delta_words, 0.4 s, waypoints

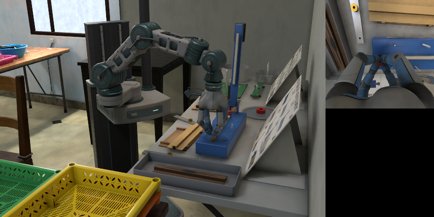R 171 512 1197, 0 100 0, 93 0 37, 9, tips 0 -12 156, 13 0 157, 0 16 158, -15 0 157. Base. Camera 613, -1 33 94, 100 2 0

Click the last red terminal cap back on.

R left 1 down 14 near 1 close 9t500523485i466502474m500461470r536502472 B500500500
